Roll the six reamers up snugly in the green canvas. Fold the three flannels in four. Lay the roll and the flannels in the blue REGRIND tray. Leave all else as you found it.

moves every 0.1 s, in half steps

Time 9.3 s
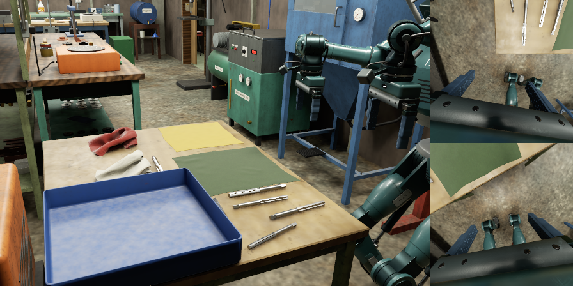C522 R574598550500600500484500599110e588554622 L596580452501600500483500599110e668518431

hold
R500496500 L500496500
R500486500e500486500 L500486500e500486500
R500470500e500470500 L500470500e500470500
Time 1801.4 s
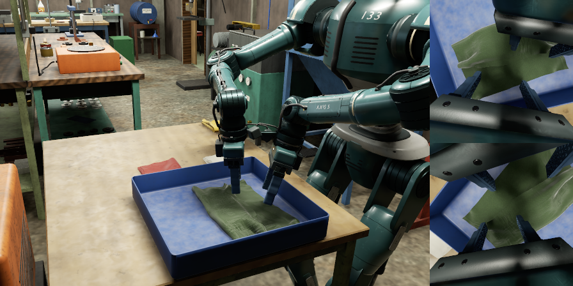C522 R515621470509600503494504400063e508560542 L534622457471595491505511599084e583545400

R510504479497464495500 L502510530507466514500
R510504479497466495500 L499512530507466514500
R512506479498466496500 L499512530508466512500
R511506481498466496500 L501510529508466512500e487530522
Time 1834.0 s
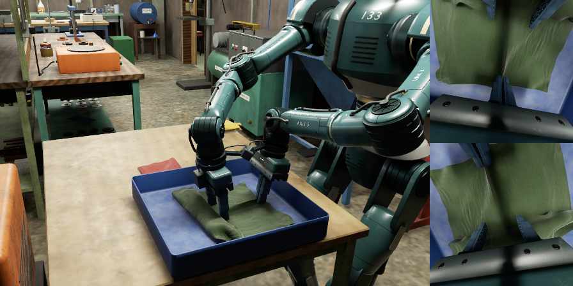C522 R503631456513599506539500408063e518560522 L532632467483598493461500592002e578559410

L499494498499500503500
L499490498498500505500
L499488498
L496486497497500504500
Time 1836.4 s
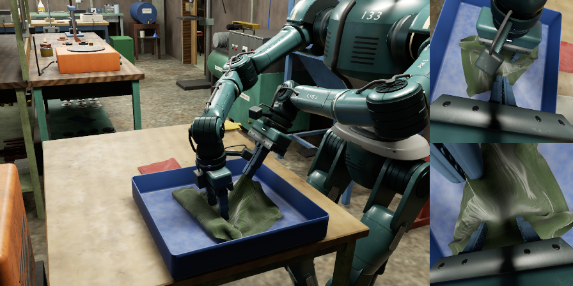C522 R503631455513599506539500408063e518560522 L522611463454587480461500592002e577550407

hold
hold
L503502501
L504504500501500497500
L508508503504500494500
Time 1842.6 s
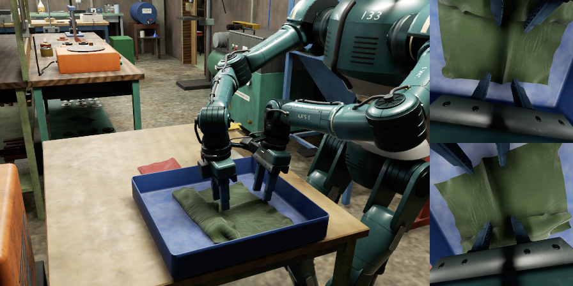C522 R505626458509600504534501406041e514559528 L532626466485599494467501594044e579556408

R509488522502534504500 L512492479497532495500
R511490526502536504500 L511492477497536495500
R512492528502538504500 L511494477497538495500
R512490528502538504500 L512494474497540495500
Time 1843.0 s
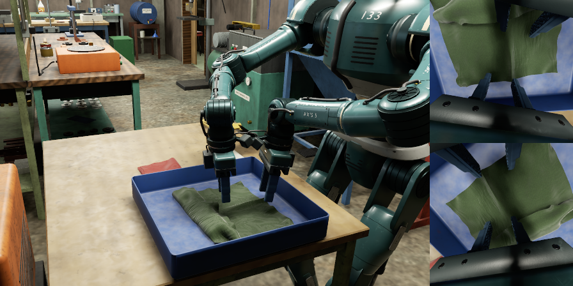C522 R507624463507600503508502400041e511561535 L535624461487599496492503600044e582552404

R511490526502538504500 L512494474496540493500e510474484
R511490526502538504500 L510492475495538494500
R511490526500538504500 L512492474495536494500
R512490528500538504500 L512494474497538495500
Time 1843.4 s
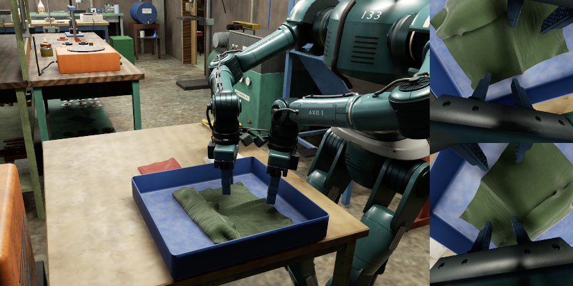C522 R509621469505600501480502402041e509562542 L537623456490599496521506598044e584547400

R513492527502538504500 L511494477497538495500
R512496528502540504500e493502526 L511496477497538495500
R512500528501540502500 L509498478499538494500
R513502529501538502500 L506502477499538494500
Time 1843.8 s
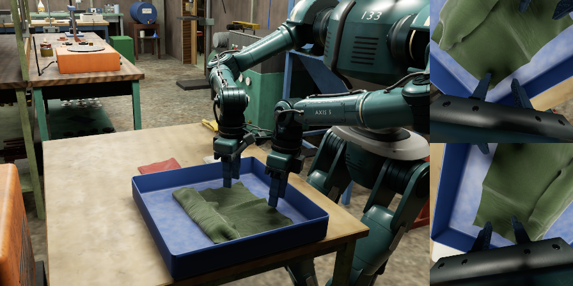C522 R512620474502600501452502412041e507563548 L540622451493600498548505588044e588544397

R514502529501538502500 L504502478500538496500
R513504529501538502500 L507500479500538496500
R513502529500538500500 L509500478498538496500e513484489
R513504529500538500500 L507502479498540496500e511484490
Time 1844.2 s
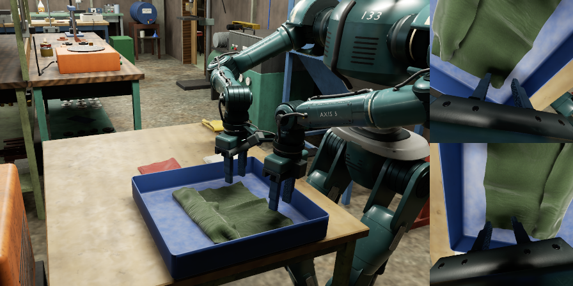C522 R515621481502600501429502429041e508566555 L541622446496600499570503571044e590542395

R513504529501538502500 L506502477500540496500e510488493
R514504529501538502500 L506502477499538494500
R513502527501536502500 L505500479500534496500
R510502524501532502500 L505500484500530496500
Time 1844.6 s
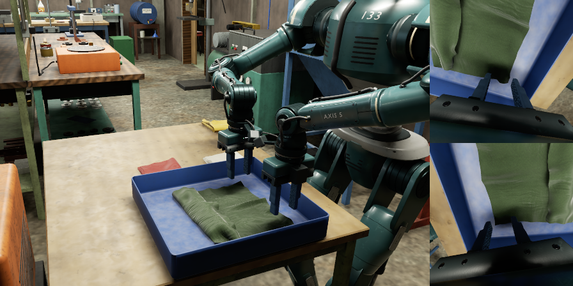C522 R518621487501600500413501451041e509568561 L542622442499600500587501549044e592540394

R506502517500520500500 L505500488499522498500
R504502509500510500500 L503500492499512498500
R502500504500504500500
R500500500
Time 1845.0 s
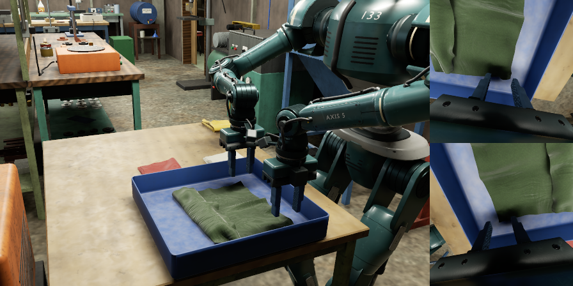C522 R518622489500600500408500461041e509569563 L543622440500600500592499539044e593539393

hold
hold
R497500499500500500482 L497500499500500500482
R492500497 L494500496
R480500492 L483500493
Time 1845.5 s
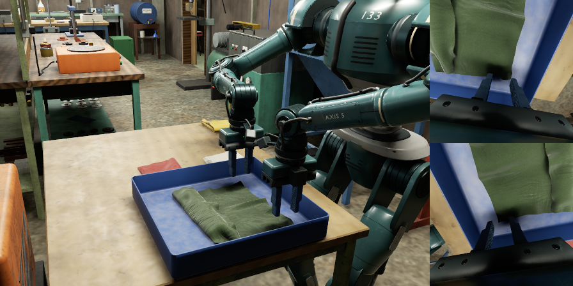C522 R518622489500600500408500461029e509569563 L542622439501600500592499539034e593539393

R471500488 L473500487
R463498485 L467500483
R460498482 L464498482
R458498483 L464498482
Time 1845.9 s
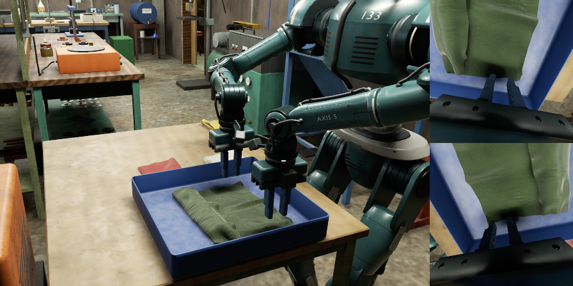C522 R510621486500600500408500461023e508568560 L536622436501600500592499539026e591540395

R458500483 L463500480
R458500483 L463500480
R460498482 L462498483
R458500483 L462498483e481496512
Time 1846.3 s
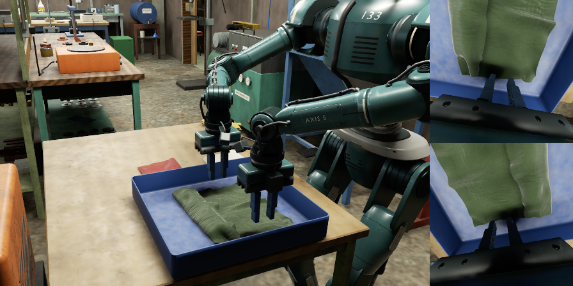C522 R502621482501600500408501461023e508566556 L528622432501600500592499539026e587540397

R460502482 L462502483e483494511
R459504485 L462504481
R459508485 L464508482
R463510485 L465510484
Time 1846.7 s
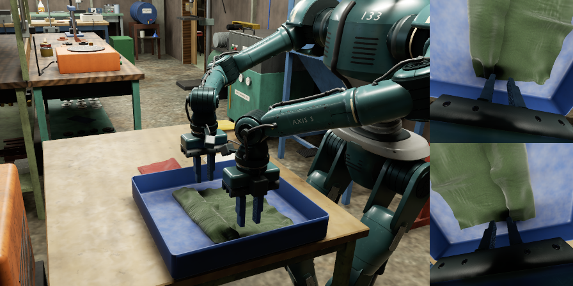C522 R493622479501600500408501461023e507564552 L520623428500600500592500539026e583540400

R469508487 L470510486
R478504491 L479506490
R487502496 L489502496
L496500497
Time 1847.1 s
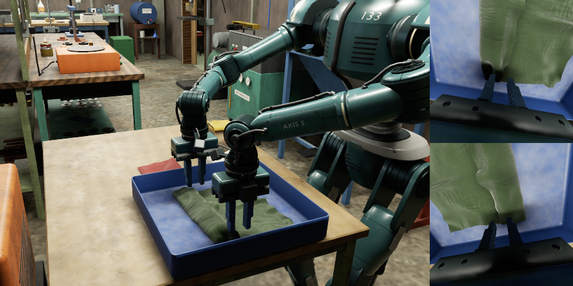C522 R488624477501600500408501461023e508564548 L515624426500600500592500539026e580542402

R499500498
hold
hold
R500500500501500502495 L500500500501500502492
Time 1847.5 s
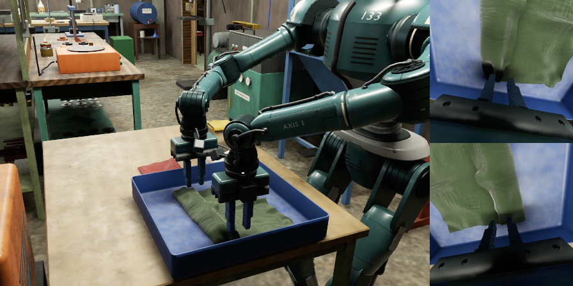C522 R488624477500600500408500461023e508564548 L515624426500600500592500539026e580542402

R500502500 L500502500
R500502500500500500500 L500502500500500500500
hold
L501500502
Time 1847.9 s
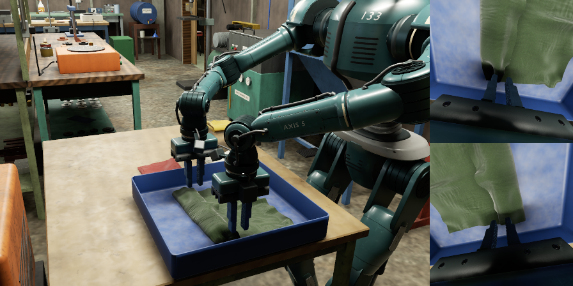C522 R487624477500600500408500461018e508564548 L515624426500600500592500539018e580542402

R501502502 L503502501
R503504501 L503504501
R503506501 L504506500
R501506502 L504506500
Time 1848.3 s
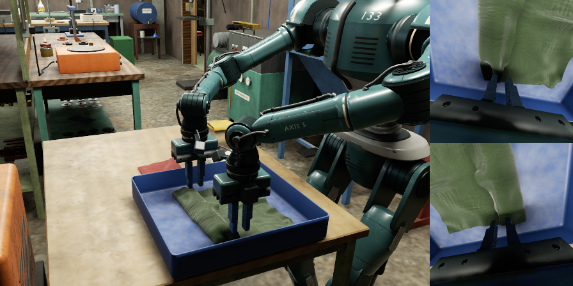C522 R488625477500600500408500461018e508564548 L516625426500600500592500539018e581542402

R501508502 L502508499
R500510500 L500510500
R500512500 L500512500
R500512500 L500512500
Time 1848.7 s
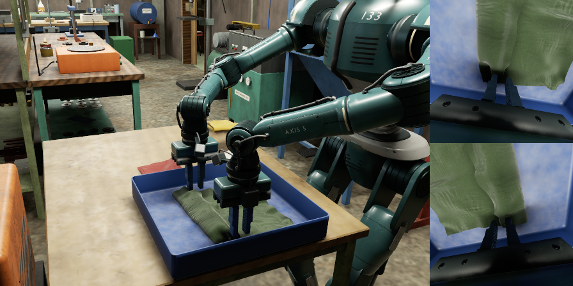C522 R488627477500600500408500461018e508565548 L516627426500600500592500539018e581544402

R500514500 L500512500
R500498500 L500498500
hold
hold
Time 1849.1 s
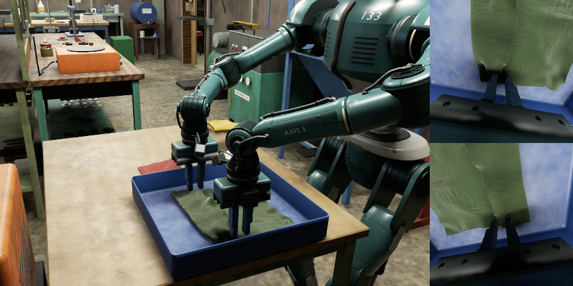C522 R488627477500600500408500461018e508565548 L516627426500600500592500539018e581544402

hold
hold
hold
hold
R500500500500500500503 L500500500500500500504
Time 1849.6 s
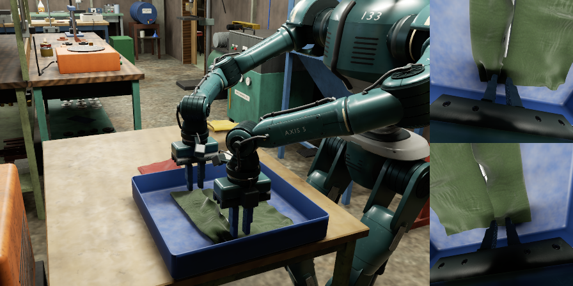C522 R488627477500600500408500461018e508565548 L516628426500600500592500539018e581544402

R501500502 L500498500
R502498504 L499496498
R503496505 L496494497500498500500
R503496505 L496494496
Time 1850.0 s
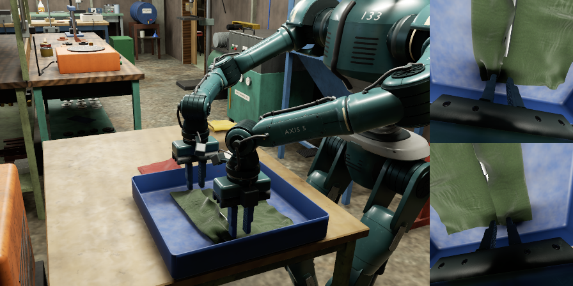C522 R488626478500600500408500461021e508565549 L516627425500600500592500540022e581544402

R504500507 L494498496
R501504506 L494502496
R500508504 L496508500
R501510502 L498512501
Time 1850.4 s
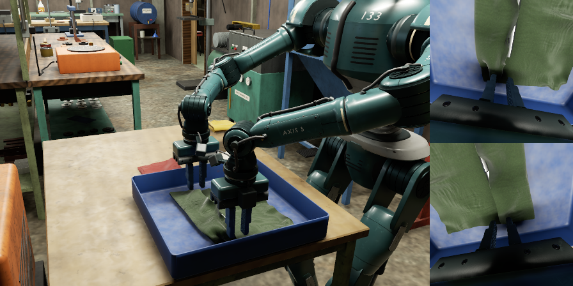C522 R489627479500600500408500461021e508566550 L515628425500600500592500540022e580544402

R500512500 L500512500
R500512500498500501500 L500512500
R500512500 L500512500
R500510500 L500512500
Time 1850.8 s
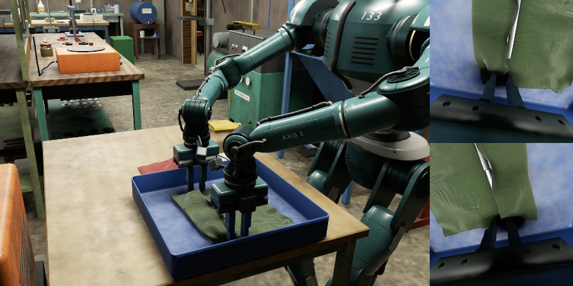C522 R489630479499600500408499461021e509567551 L515630425500600500592500540022e580546403

R500508500 L500510500
R500506500 L500508500
R500504500
hold
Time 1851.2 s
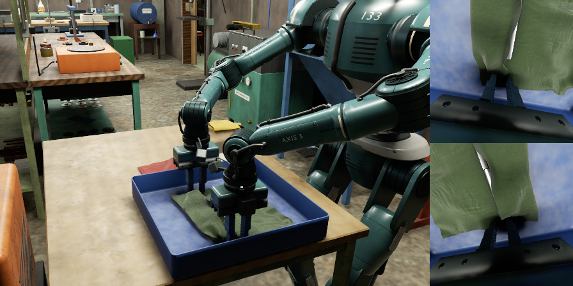C522 R489631479499600500408499461021e509567550 L515631425500600500592500540022e580546403

hold
R500502500
L500502500
R499502498
R499502498502500499500 L500504500500502500500
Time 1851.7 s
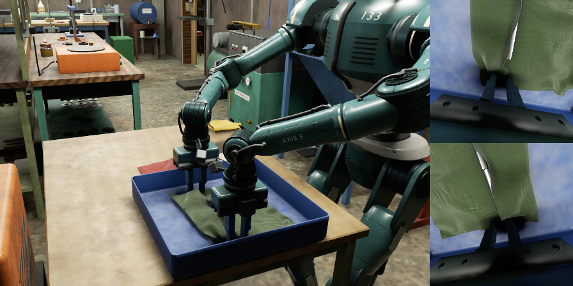C522 R488631479499600500408499461021e509567550 L515632425500600500592500540022e579547404

R499502498
R500502500
R500502500
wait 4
R500500500499500498497 L500500500500500500497
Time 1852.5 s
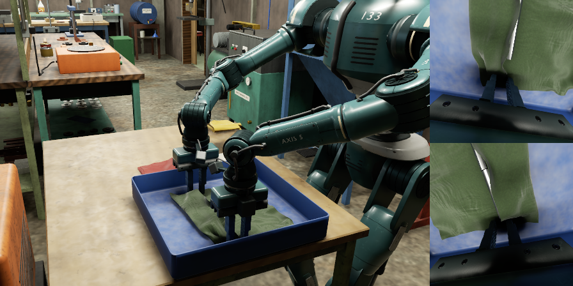C522 R488631479500600500408500461021e509567549 L515632425500600500592500539022e579547404

hold
R500502500500500500497 L500500500500500500497
hold
R502500499500500500497 L500500500500500500497
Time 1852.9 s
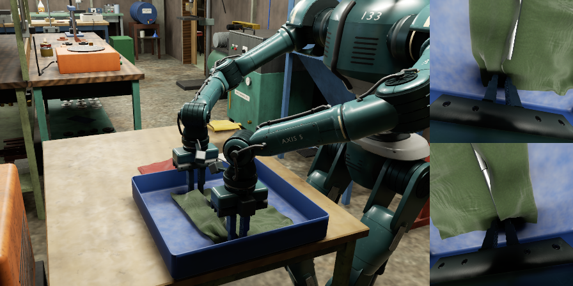C522 R488631478500600500408500461015e509567549 L515632425500600500592500539016e579547404

hold
R500500500500500500497 L500502500499500498497
hold
R500500500500500500497 L500500500500500500497
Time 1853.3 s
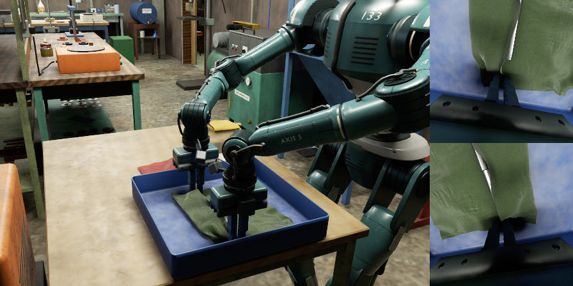C522 R488631478500600500408500461009e509567549 L515632425500600500592500539011e579547404

L500500500
R500500500500500500497 L500500500500500500497
hold
hold
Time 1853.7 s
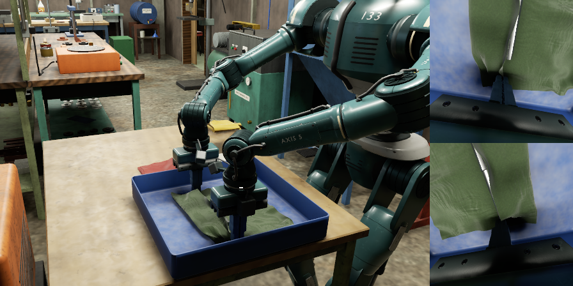C522 R488631478500600500408500461000e509567549 L515632425500600500592500539002e579547404

hold
hold
L500500500500500500507
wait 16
R500498500
R500494500
R498488501
R498484501
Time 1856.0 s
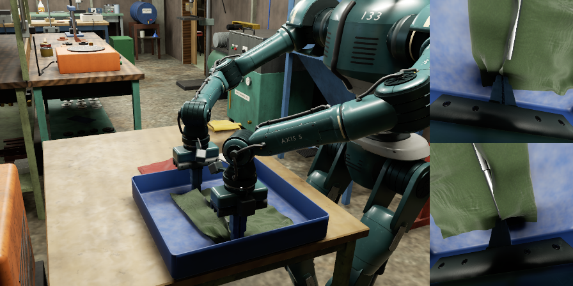C522 R488630478500600500408500461000e509567550 L515632425500600500592500539002e579547404

R498482501
R500482500
R500486500
R498490501
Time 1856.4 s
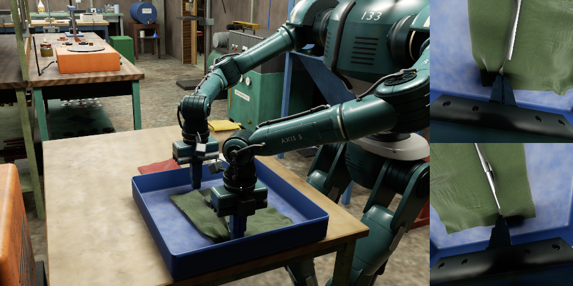C522 R488627479500600500408500461000e508566550 L515632425500600500592500539002e579547404

R498494501
hold
hold
R500500500500500500538
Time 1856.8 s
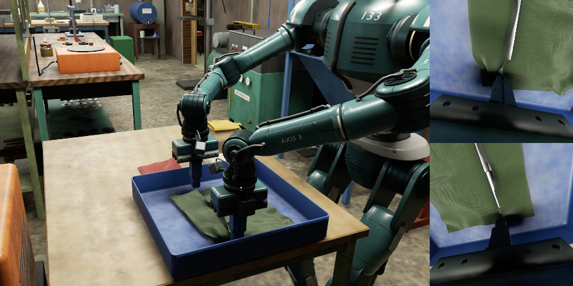C522 R488626479500600500408500461000e508565550 L515632425500600500592500539002e579547404

hold
hold
R497500499
R495500498
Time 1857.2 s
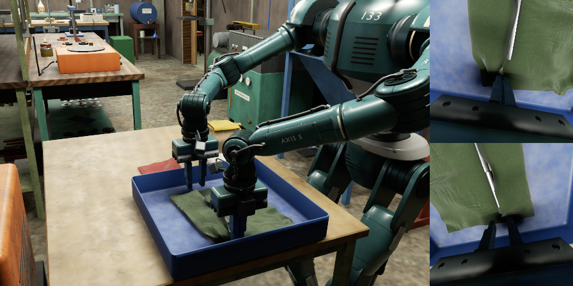C522 R488626479500600500408500461029e508565550 L515632425500600500592500539002e579547404

R494500496
R495500498
R496502497
R496502497
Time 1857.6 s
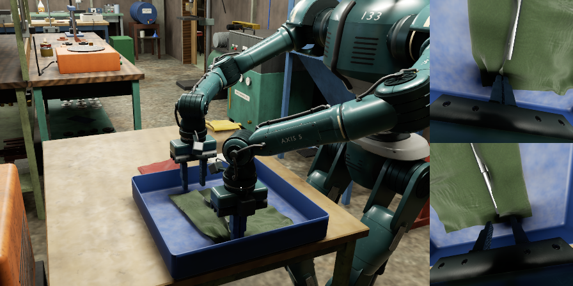C522 R487626478500600500408500461038e508565549 L515632425500600500592500539002e579547404

R497506499
R500508500
R502512499
R500512500
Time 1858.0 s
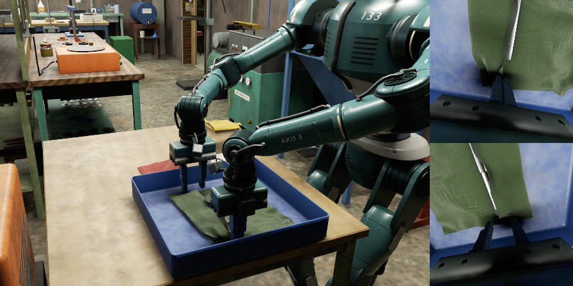C522 R487627478500600500408500461038e509566549 L515632425500600500592500539002e579547404

R500512500
R500510500
R500510500
R500510500
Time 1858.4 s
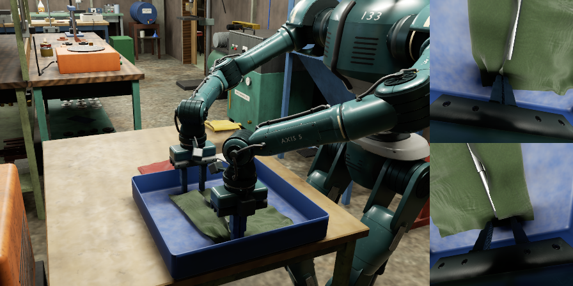C522 R487630478500600500408500461038e509566549 L515632425500600500592500539002e579547404

R500508500
R500506500
hold
hold
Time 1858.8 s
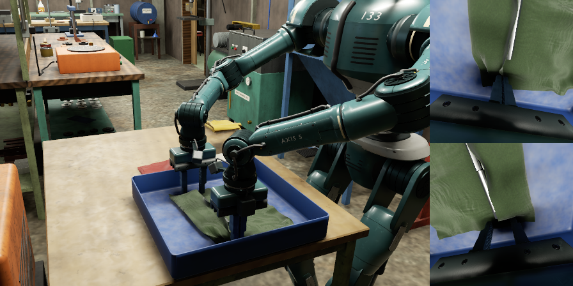C522 R487631478500600500408500461038e509567548 L515632425500600500592500539002e579547404

hold
R500500500501500502500
R500502500499500503500
R500502500497498504500
R500502500498500505500
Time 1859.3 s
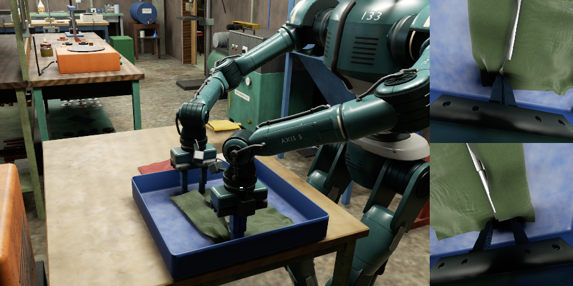C522 R487631478498600499408498460038e509567549 L515632425500600500592500539002e579547404

hold
R500500500500500500500
hold
hold
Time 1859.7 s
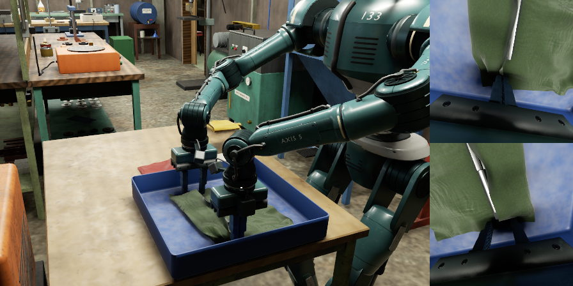C522 R487631478497600499408497461038e509567549 L515632425500600500592500539002e579547404

hold
hold
R500502500
R500504500
R502506499
hold
R500506500
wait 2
R500506500500500500497
R503506501
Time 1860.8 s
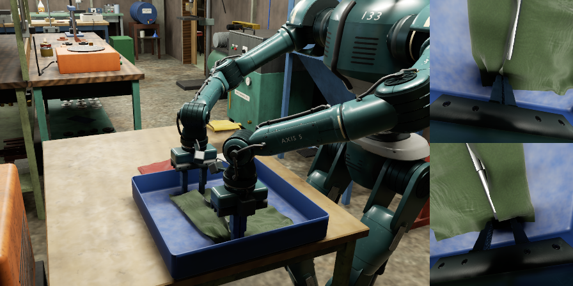C522 R487632478498600499408497461035e510567549 L515632425500600500592500539002e579547404

R503504501501500502497
R503504501
R503504501498500501497
R505506502
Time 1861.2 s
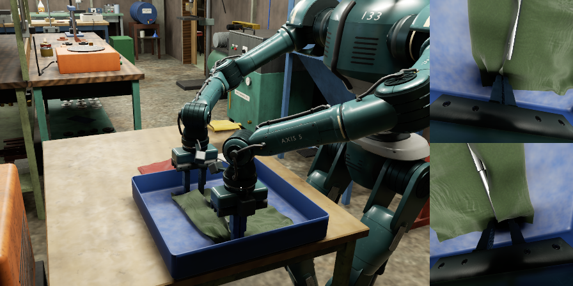C522 R487632478497600499408497461029e509568550 L515632425500600500592500539002e579547404

R505504502500500500497
R504506503
R504504503500500500497
hold
